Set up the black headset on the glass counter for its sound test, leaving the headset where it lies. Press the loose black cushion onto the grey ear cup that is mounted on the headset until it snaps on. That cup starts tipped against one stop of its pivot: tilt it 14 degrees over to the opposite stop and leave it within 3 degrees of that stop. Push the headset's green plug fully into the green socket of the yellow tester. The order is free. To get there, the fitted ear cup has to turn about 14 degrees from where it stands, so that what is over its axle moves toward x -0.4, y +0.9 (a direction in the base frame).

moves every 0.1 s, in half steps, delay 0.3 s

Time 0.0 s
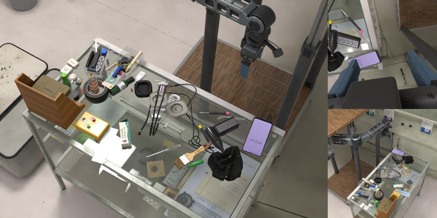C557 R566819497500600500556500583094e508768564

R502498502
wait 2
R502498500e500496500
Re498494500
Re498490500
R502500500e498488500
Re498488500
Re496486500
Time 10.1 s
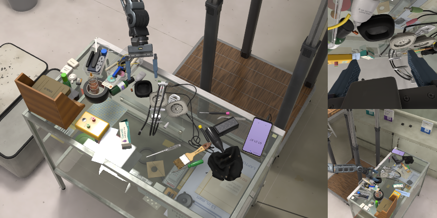C557 R467858515504564424600500506094e447789641

hold
R504494500
hold
R504494500
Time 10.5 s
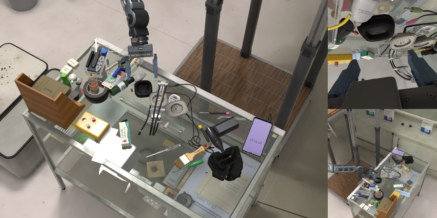C557 R467858515504564424600500506094e447789641

hold
hold
R502518496500498500495
R500538490500498500491
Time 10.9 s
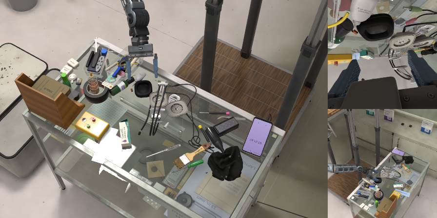C557 R468857514504564424600500505094e447789641

R502550488
R502548488
R502542492
R502530494
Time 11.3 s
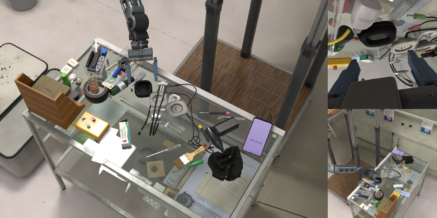C557 R467863513505564424600500506092e448790639

R502516498
R502502500500500502500
hold
R502498500500500500460
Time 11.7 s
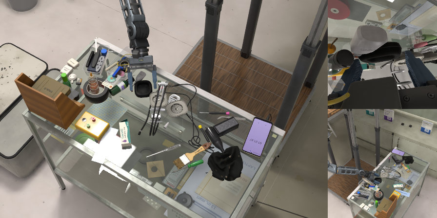C557 R467872511505564424600500507085e452794635

R504498500500500500460
R504498500500500500460
hold
R502496500500500498460
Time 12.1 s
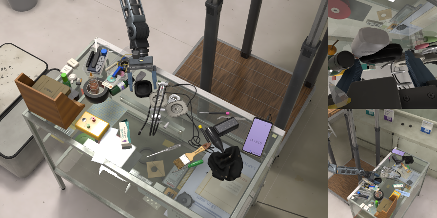C557 R467872511505564423600501507085e452794635

R504496502500500500460
R502494502500500500490
R502476500500500500490e494496506
R502454500500500500490
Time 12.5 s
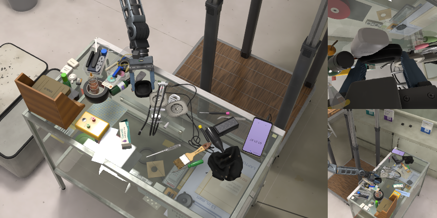C557 R467872511505564423600500507068e452794635

R502450500
R502456500e488488510
R504472500e496500508
hold
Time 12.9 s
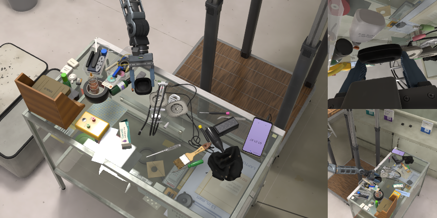C557 R467865511505564423600500506068e450791637

hold
hold
hold
hold
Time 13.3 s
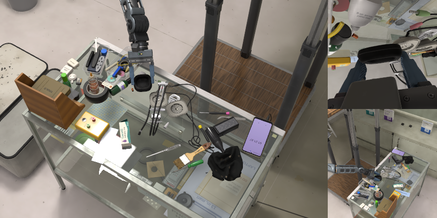C557 R467862511505564423600500507068e449791638

R514498490498500500500
R528496476496500502500
R542496464492500502500
R548496458490500502500
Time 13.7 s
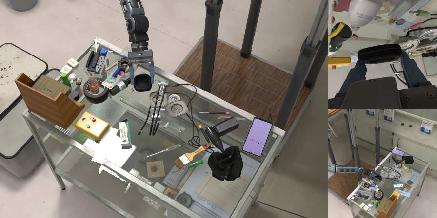C557 R468862510505564423600500507068e450792638

R552498456488500502500
R546496458490500502500
R538496466492500502500
R526498476494500500500
